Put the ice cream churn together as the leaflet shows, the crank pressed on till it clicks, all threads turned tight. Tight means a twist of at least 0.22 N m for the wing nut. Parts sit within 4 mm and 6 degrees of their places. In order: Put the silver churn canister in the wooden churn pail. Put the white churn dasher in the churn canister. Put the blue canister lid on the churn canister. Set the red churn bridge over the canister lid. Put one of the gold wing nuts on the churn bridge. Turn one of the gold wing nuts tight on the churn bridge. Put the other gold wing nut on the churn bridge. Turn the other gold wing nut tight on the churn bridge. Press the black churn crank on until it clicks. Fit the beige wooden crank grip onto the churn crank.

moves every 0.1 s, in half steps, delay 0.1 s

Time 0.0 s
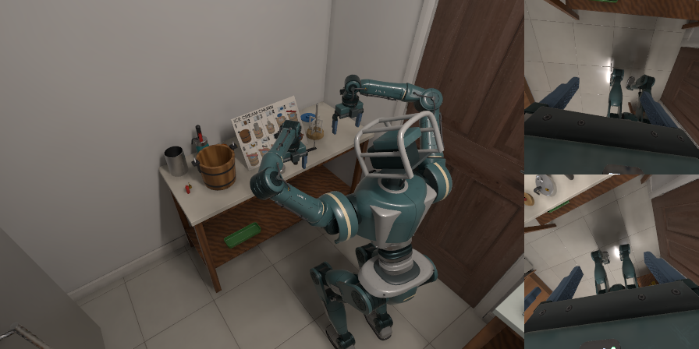C543 R582709544501600499591500541110e655666529 L519726495500600499591500541110e496671424

hold
L494512496501500497500
L488532490504498494500
L478558481507498489500
L469582473507496485500
L464594467508496482500
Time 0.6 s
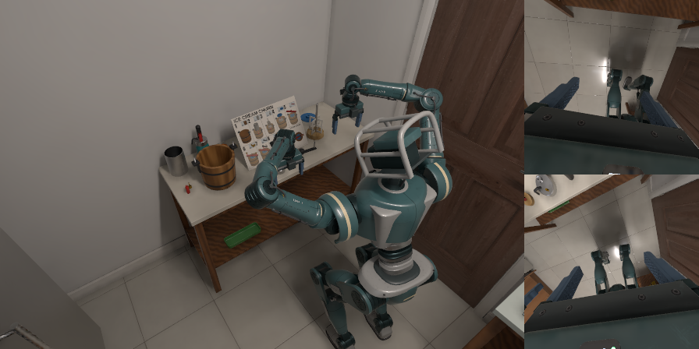C543 R582709544501600499591500541110e655666529 L514738492508600503590491542110e488682417

L461600466510496481500
L467590470511496483500
L474570476508496488500
L480558480505498490500
L480554482505498490500e498664488
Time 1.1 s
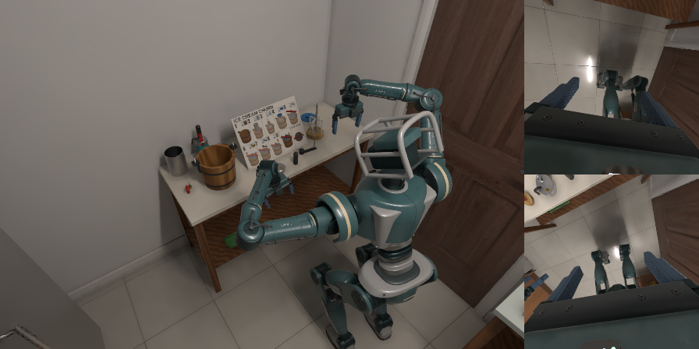C543 R582709544501600499591500541110e655666529 L506760484523597512586474543110e479719404

L475568480507498489500e519678482
L468584472510496486500e546658468
L465594464509494484500e565630456
L467600463507492485500e566588449
L472606461506490487500e566556443
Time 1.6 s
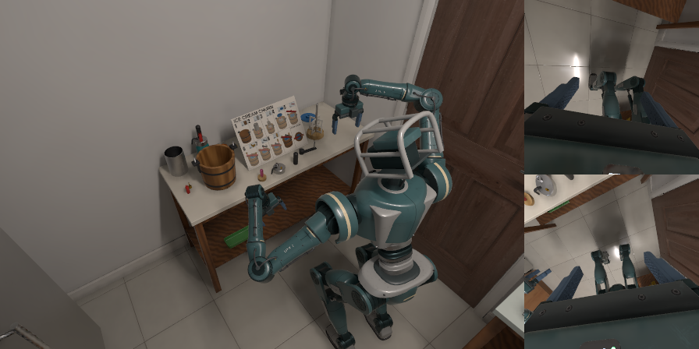C543 R582709544501600499591500541110e655666529 L498783476536591521579458544110e491758395

L481608460505488492500e567546447
L491610460503484497500
L504608460499480503500
L519606461494476507500
L533600462492472512500e585532464
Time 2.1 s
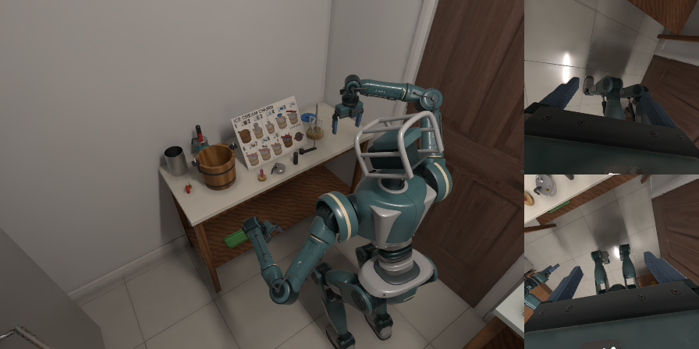C543 R582709544501600499591500541110e655666529 L497813465534590528570456556110e511769382

L543596462486470514500e589532468
L552586463480470516500
L559580465479468517500
L562576466477468517500
L562572466476470516500
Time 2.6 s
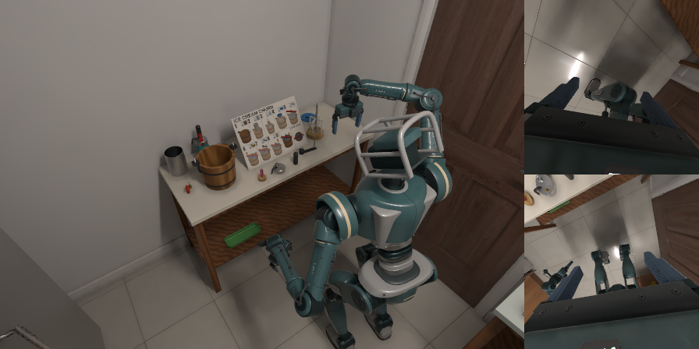C543 R582709544501600499591500541110e655666529 L512837455512597518554478581110e532775376

L560570467475470514500
L550556473480476510500
L535540480486484508500
L519524488491490504500
L507508495496496501500
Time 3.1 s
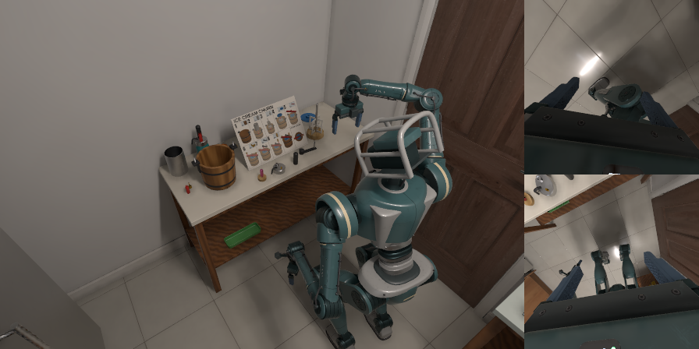C543 R582709544501600499591500541110e655666529 L524850449502600504538496592110e546780377

hold
hold
hold
B502501502
B507504508
B514509517
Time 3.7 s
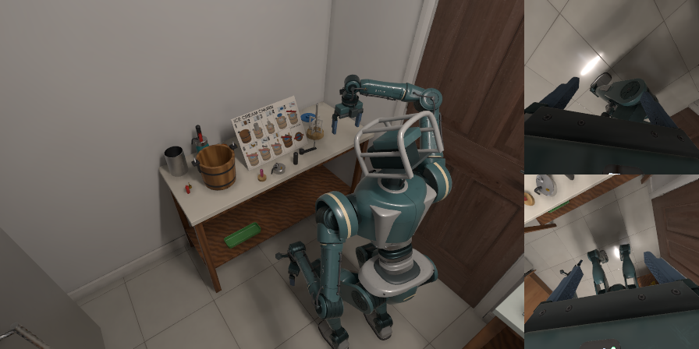C543 R580708544500600500591500542110e653666530 L523850448501600504537496593110e546780377

B521514525
B528518533
B533522540
B539526547
B543530552
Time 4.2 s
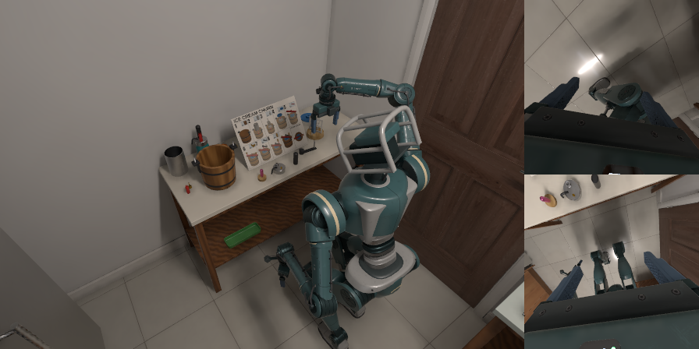C543 R550709549501600500584500554110e624666545 L506850447501600504524496597110e538780379

B547533557
B551535562
B553537565
B555539568
B556540568
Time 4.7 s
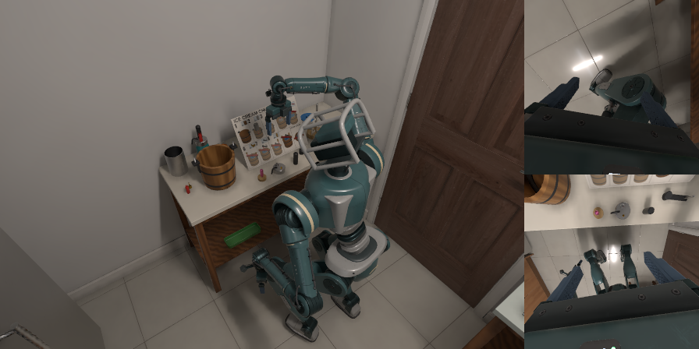C543 R496709548501600500569500572110e569666562 L478850438500600504501496600110e525780380

B557540570
B556540569
B554539567
B553538566
B550535562
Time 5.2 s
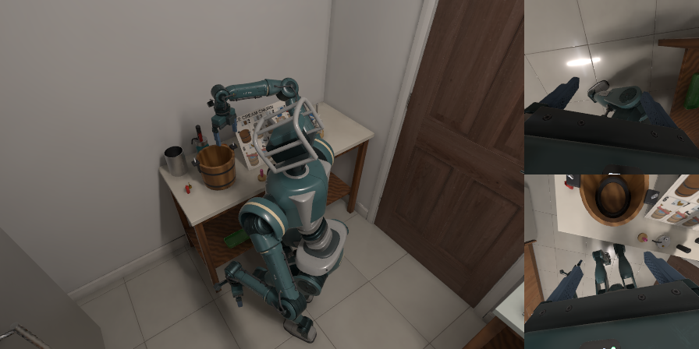C543 R438709532501600500548499588110e506666564 L450850421499600504475496597110e511780377

B547533558
B542529551
B538525546
B532521539
B527518532
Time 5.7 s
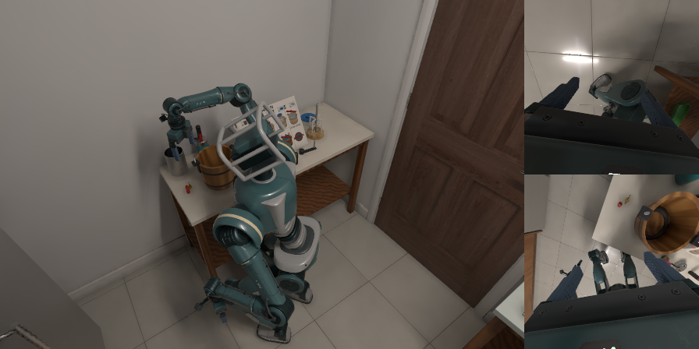C543 R401709511501600500530499595110e460666555 L433850404498600504456496590110e501780373

L500500500 B521513524
B514509517
B507504508
hold
hold
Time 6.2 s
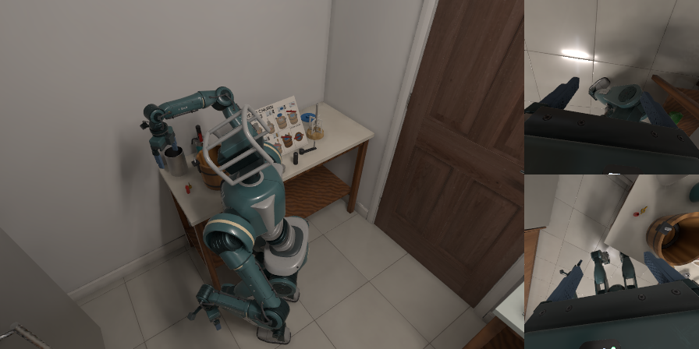C543 R390709504501600500525499597110e447666551 L429850399498600503452496587110e498780372

hold
hold
hold
hold
R494510517500502500500
R487522539
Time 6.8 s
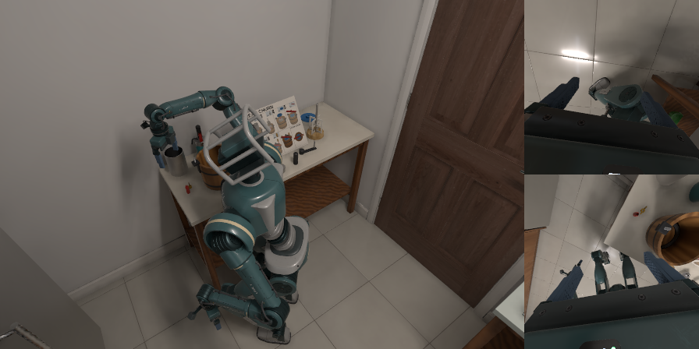C543 R390709505501600500525500597110e448666552 L429850399498600503452496587110e499780372

R477536564500504500500
R473544581500506500500
R468550591500508500500e504528545
R467552594500508500500e505528541
R468554596501508502500e502534540
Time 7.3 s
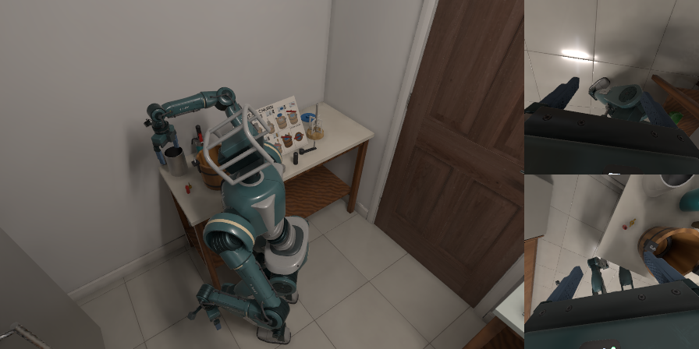C543 R383722527501600500531500595110e448674564 L429850399498600503452496587110e499780372

R466554596501508502500e499536537
R466554596500508500500e497536531
R467552594500508500500e494536528
R468552596501508502500e492536524
R468552596501506502500e489538521
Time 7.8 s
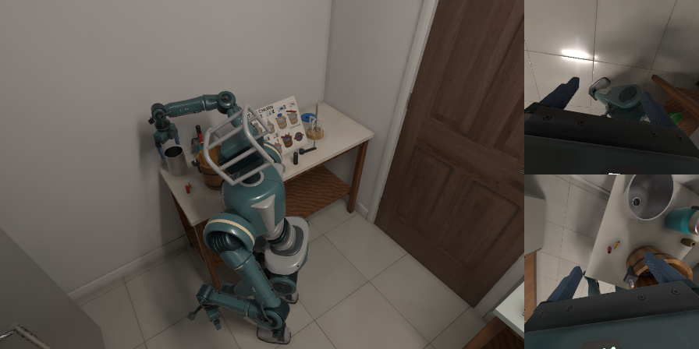C543 R374736554500600499538500593110e447684572 L429850399498600503452496587110e499780372

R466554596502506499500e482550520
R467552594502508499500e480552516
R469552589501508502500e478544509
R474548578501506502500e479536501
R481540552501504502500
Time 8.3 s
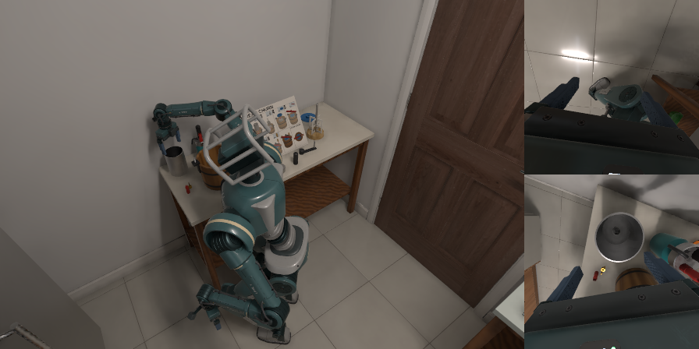C543 R366751579500600500544500590110e441697576 L429850399498600503452496587110e499780372

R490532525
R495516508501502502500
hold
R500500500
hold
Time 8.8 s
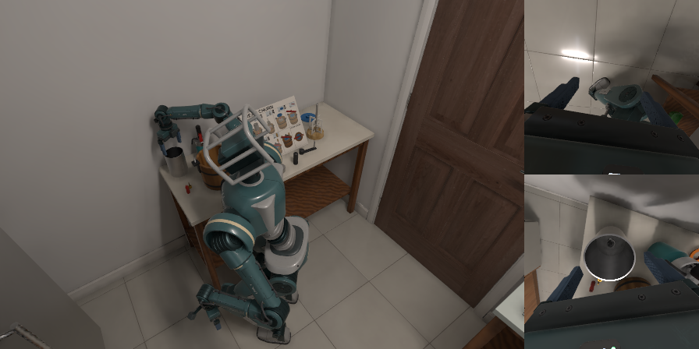C543 R365756583500600500545500589110e440700576 L429850399498600503452496587110e499780372

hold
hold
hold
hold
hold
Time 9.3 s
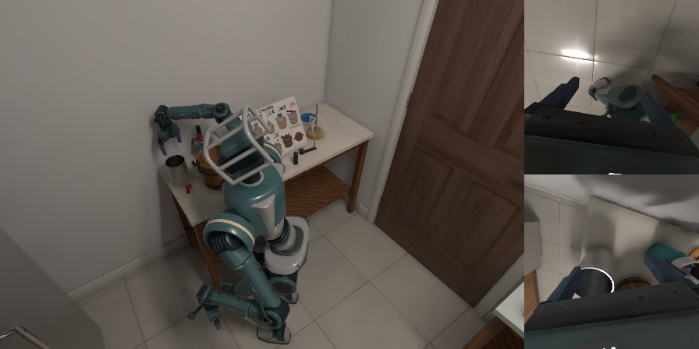C543 R365756583499600500545500589110e440700576 L429850399498600503452496587110e499780372

hold
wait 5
R508500476
R515500449
R522498429
R525498420499500498500
